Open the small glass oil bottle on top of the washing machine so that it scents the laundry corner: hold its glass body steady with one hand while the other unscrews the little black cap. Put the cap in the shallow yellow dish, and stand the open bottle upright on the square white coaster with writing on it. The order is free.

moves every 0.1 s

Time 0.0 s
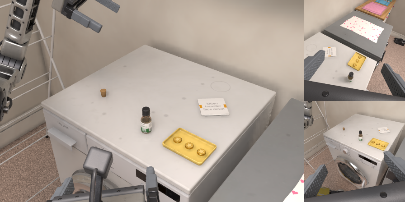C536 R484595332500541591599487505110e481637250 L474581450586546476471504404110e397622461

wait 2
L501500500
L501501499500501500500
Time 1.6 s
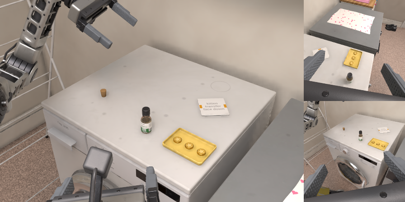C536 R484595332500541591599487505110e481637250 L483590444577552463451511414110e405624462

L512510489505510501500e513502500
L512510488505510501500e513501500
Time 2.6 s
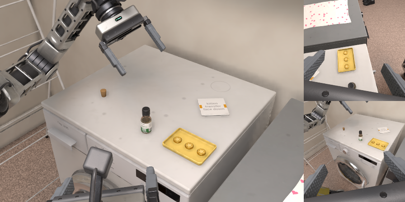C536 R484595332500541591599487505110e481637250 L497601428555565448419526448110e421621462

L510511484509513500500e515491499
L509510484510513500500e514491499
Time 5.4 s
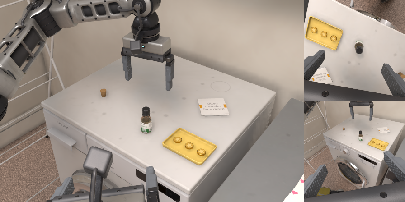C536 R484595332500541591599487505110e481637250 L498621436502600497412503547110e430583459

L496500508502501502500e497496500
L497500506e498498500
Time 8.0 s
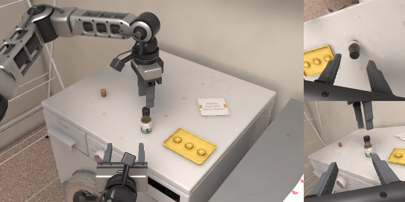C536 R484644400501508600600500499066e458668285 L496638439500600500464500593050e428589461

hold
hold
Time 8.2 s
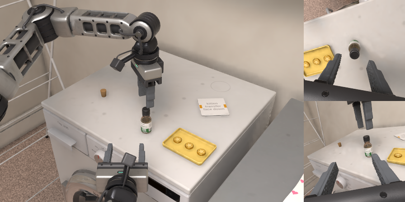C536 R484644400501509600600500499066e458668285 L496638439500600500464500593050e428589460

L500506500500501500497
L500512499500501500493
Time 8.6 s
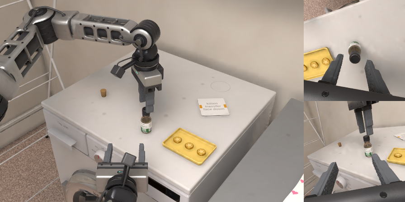C536 R484644400501509600600500499066e458668285 L496644439500600500465500594043e428590461

L500517500
L500510500e500500500
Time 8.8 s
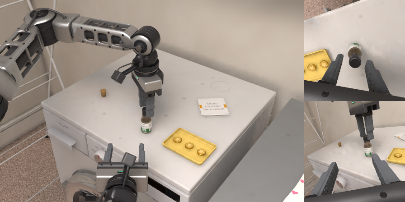C536 R484644400501509600600500499066e458668285 L496647439500600500465500594043e428591461

L500505500e501497499
hold
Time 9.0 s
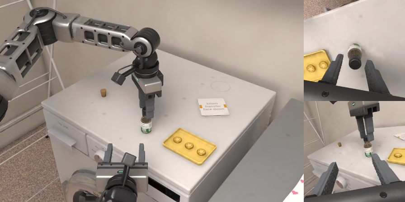C536 R484644400501509600600500499066e458668285 L496648439500600500465500594043e428590461

hold
L500499500500500500460
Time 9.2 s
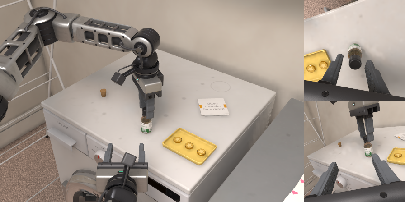C536 R484644400501509600600500499066e458668285 L496648439500600500465500594043e428590461

L500499500500500500460
L500500500500500500460
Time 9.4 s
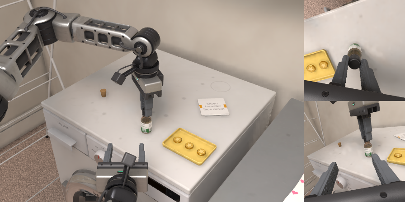C536 R484644400501509600600500499066e458668285 L496647439500600500465500594023e428590461

L500500500500500500490
L500500500500500500490
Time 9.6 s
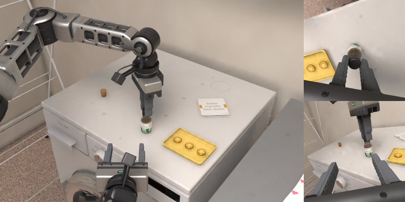C536 R484644400501509600600500499066e458668285 L496647439500600500465500594023e428590461

L500500500500500500490
hold
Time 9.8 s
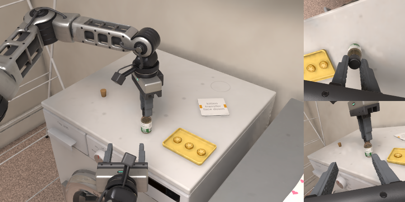C536 R484644400501509600600500499066e458668285 L496647439500600500465500594023e428590461

hold
hold
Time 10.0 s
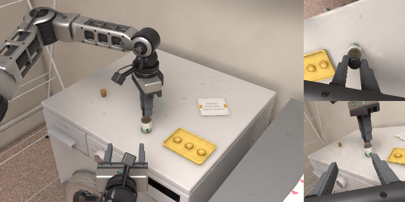C536 R484644400501509600600500499066e458668285 L496647439500600500465500594023e428590461

hold
L500497500
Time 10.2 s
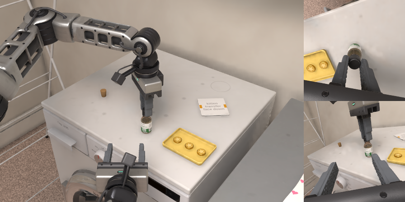C536 R484644400501509600600500499066e458668285 L496647439500600500465500594023e428590461

L500493500
R500500504 L500482500500504500500
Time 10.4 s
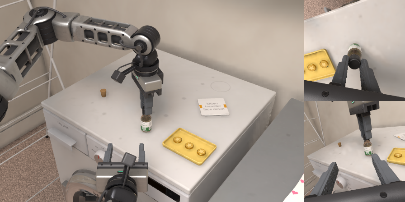C536 R484644401501509600600500499066e458668285 L496645439499600500465500594023e428590461

R500501510500500500497 L499473497500510500500
R500502520 L492468485500517500500
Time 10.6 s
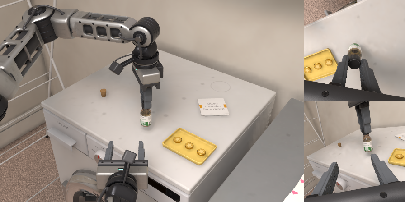C536 R484644404501509600600500499063e458668287 L496639438500600500474500597023e428589461

R500503527 L484470472500524500500
R500502530 L478481462500527500500
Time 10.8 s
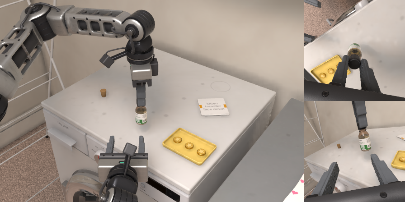C536 R484645410501509600600500499063e459667292 L492632431500600501494500600023e427587460

R500502530 L477492458500525500500
R500502526 L481498466500518501500
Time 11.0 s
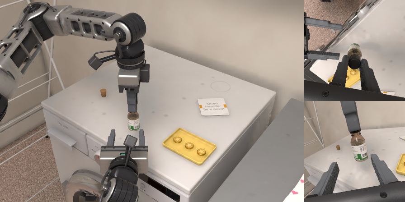C536 R484645417501509600600500499063e459665297 L487631422501600501511499599023e427587460

R500502520500500500497 L487500477499510501500e501494498
R501502513 L493501488499504501500
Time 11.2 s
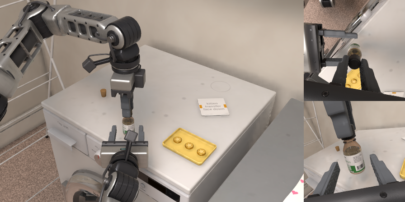C536 R484646420501509600600500499060e460664301 L484632418500600500517500599023e427586460

R501501507
R500500503
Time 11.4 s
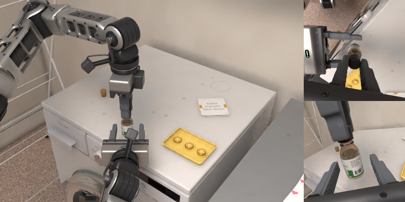C536 R484646422501508600600500499060e460663302 L484632417500600500517500598023e427585460

hold
hold
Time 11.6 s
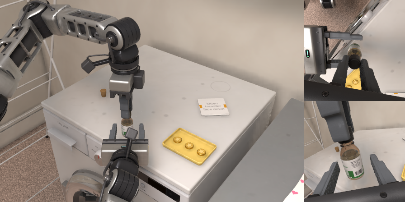C536 R484646422501509600600500499060e460663303 L484632417499600500517500599023e427585460

hold
R500500499500501500460
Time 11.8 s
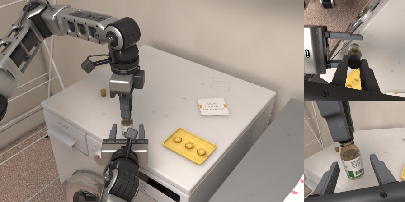C536 R484646422501509600600500499057e460663303 L484632417499600500517500599023e427585460

R500500499500501500460
R500500500500500500460
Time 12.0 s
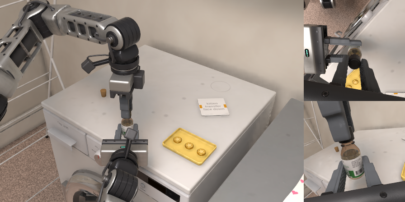C536 R484646421502509600600500498031e459664303 L484632417500600500517500599023e427585460

R500500500500500500490
R500500500500500500490
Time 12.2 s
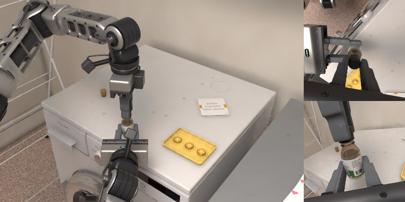C536 R484646422502509600600500498030e459664303 L484632417499600500517500599023e427585460

R500500500500500500490
hold
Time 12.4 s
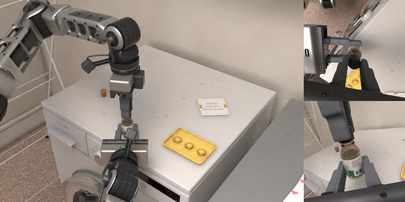C536 R484646422502509600600500498030e459664303 L484632417500600500517500599023e427585460

hold
hold
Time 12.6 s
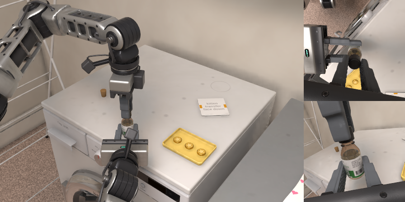C536 R484646422502509600600500498030e459664303 L484632417500600500517500599023e427585460

hold
hold
L500499500500478500500
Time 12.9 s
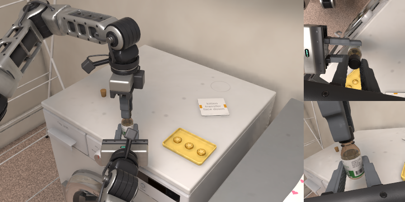C536 R484646422502509600600500498030e459664303 L484632417500600500517500599023e427585460

L500499500500456500500
L501499500500447499500
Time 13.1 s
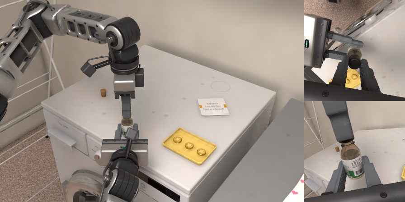C536 R484645421501508600600500499030e460663303 L484631417500600500486500599023e427585460

L500500500500446500500e499495499
L500499499500446500500
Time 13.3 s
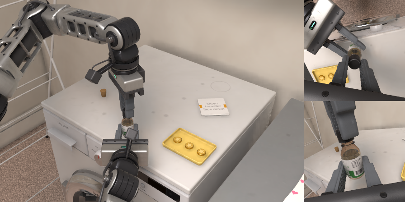C536 R484646421501509600600500499030e459664303 L484632418500600500448500586023e427585460

L500499499500447500500
L500499499499447500500
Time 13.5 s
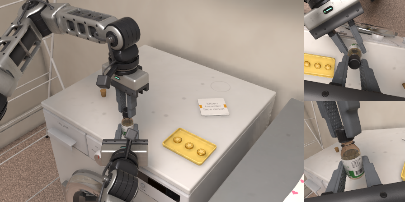C536 R484646421502508600600500498030e459664302 L484631417500600501419499559023e427584460

L500499500499447500500e498496499
L500499499499447500500
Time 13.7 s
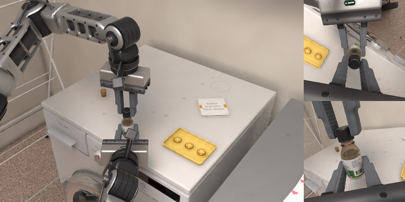C536 R484646421501509600600500498030e459664303 L484631418500600500403500523023e426583460

L500499499499446500500
L500499499499446500500
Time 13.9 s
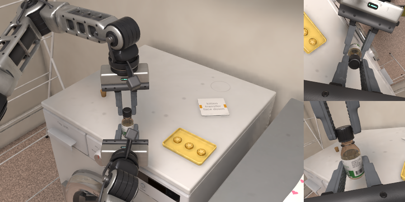C536 R484646421502509600600500498030e459664303 L484631417500600501401500483023e426583459

L500499499499447500500e498494499
L500499499499447500500
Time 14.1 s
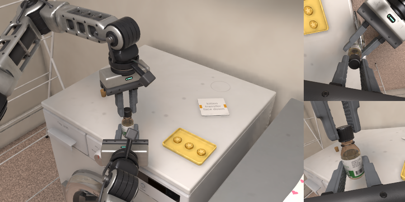C536 R485646421502509600600500498030e459664303 L484631418500600501416500446023e426582459

L500499499499447500500
L500499499499447499500
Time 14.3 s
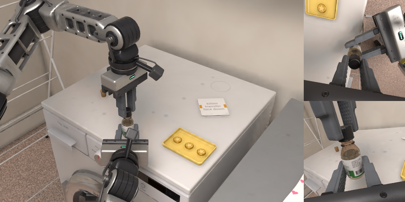C536 R485646421502509600600500498030e459664303 L484631417500600501443501418023e426581459

L500499499499447499500
L501499499498447499500
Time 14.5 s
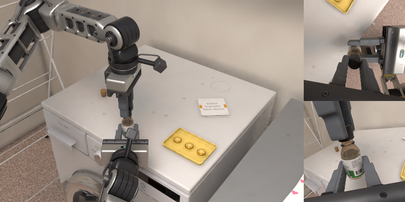C536 R484646421502509600600500498030e459664303 L484631417500600501480501402023e426581459

L501499499498446499500
L501499500499446499500
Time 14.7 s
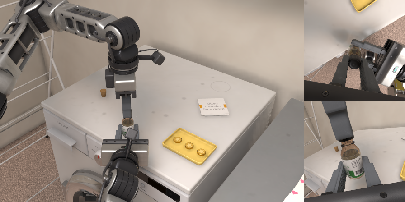C536 R485646421502509600600500498030e459663303 L484631417500600501520501402023e426581459

L501499499499447499500
L501499500499447499500
